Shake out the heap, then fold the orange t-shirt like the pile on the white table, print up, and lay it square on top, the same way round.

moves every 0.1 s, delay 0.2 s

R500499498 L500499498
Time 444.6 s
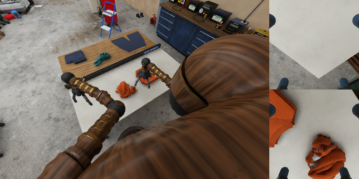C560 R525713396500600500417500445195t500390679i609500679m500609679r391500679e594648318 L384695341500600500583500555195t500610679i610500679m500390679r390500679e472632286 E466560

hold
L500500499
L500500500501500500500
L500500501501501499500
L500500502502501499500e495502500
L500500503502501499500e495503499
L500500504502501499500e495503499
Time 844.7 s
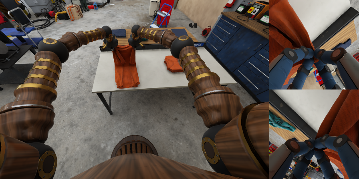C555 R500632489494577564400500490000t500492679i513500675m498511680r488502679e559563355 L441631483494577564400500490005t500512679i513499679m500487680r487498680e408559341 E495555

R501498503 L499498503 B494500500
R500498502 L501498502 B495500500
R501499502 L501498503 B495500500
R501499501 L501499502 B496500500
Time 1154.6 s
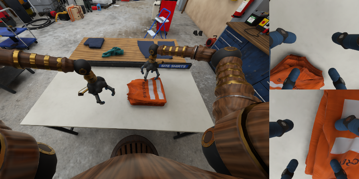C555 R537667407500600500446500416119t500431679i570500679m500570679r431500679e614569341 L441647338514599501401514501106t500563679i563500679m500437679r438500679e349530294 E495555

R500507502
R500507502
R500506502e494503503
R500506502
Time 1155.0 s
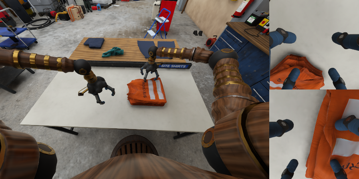C555 R536670408500600500446500416119t500431679i570500679m500570679r431500679e613571341 L441647338514599501401514501106t500563679i563500679m500437679r438500679e349530294 E495555

R499505503
R499505503
R500505502
R500505502501499500500
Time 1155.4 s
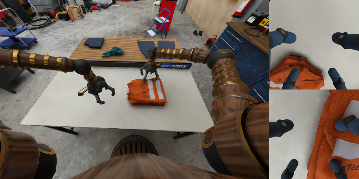C555 R536673409500600499446499416120t500431679i570500679m500570679r431500679e611572342 L441647338514599501401514501106t500563679i563500679m500437679r438500679e349530294 E495555

R500504502
R500504502i500499500
R500503503m499500500
R500502502
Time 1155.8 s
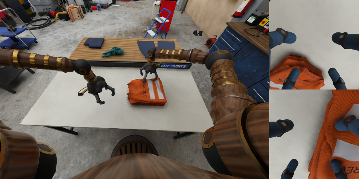C555 R536675411500600500446500416120t500431679i570501679m501570679r431500679e610574343 L441647338514599501401514501106t500563679i563500679m500437679r438500679e349530294 E495555

hold
Ri499498500
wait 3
Rm498499501
hold
R501497499
R501492499m498498500
R501489499
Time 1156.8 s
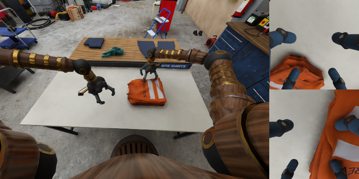C555 R536675411500600499447500415120t500431679i570500679m500570679r431500679e609574343 L441647338514599501401514501106t500563679i563500679m500437679r438500679e349530294 E495555

R501487499i500499501
R501486499i500500501m501500500e498492502
R501486499i500501500
R501486499m501501500
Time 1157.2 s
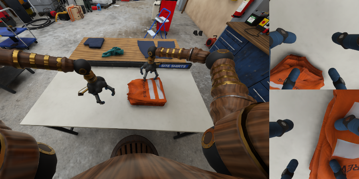C555 R536671411500600500446500416119t500431679i570499679m499569679r431500679e610571342 L441647338514599501401514501106t500563679i563500679m500437679r438500679e349530294 E495555

R501486499
R502485499500502500500
R504485498500504500500
R507484498500504500500
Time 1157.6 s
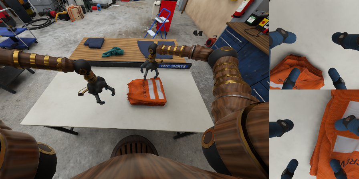C555 R536665411500600500446500416119t500431679i569500679m500569679r431500679e612568342 L441647338514599501401514501106t500563679i563500679m500437679r438500679e349530294 E495555

R510483499500504500500e503490499
R513482499500505500500
R515482498500505500500
R516481498499504500500
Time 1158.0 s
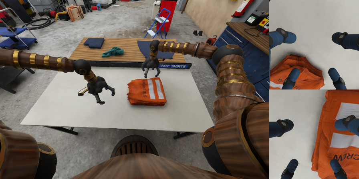C555 R540658411500600501441501420120t500431679i569500679m500570679r431500679e615563340 L441647338514599501401514501106t500563679i563500679m500437679r438500679e349530294 E495555

R517481498499504500500
R511487498500503500500
hold
R500499499
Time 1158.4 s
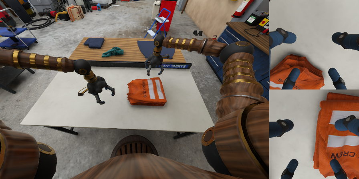C555 R546650411500600500435500424120t500431679i569500679m500570679r431500679e620560337 L441647338514599501401514501106t500563679i563500679m500437679r438500679e349530294 E495555

hold
Rt500502500i498500500m500498500r502500500 L501500499t500498500i498500500m500502500r502500500
R495499497t500507500i493500500m500493500r507500500 L512500500500497501500t500496499i495500499m500505499r505500499
R488499494500501500500t500512500i488500500m500488500r512500500e492500505 L526501500500493501500t500499500i499500500m500501500r501500500
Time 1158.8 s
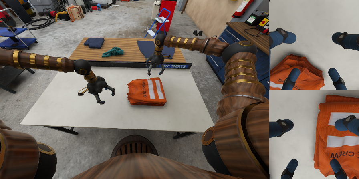C555 R547650411500600500435500424119t500431679i569500679m500570679r431500679e620560337 L441647338514599501401514501106t500563679i563500679m500437679r438500679e349530294 E495555

R485500494t500512500i488500500m500488500r512500500e490498506 L533501501500490502500t500496499i495500499m500505499r505500499
R485500494500501500500t500512500i488500500m500488500r512500500 L533501501500490502500t500499500i500500501m500500501r500499500
R485500494500501500500t500512500i488500500m500487500r512500500 L532502501500491501500t500500501m500499500
R484499493500501500500t500512500i488500500m500487500r512500500 L531502500500491501500t500501500m500498500e526505528
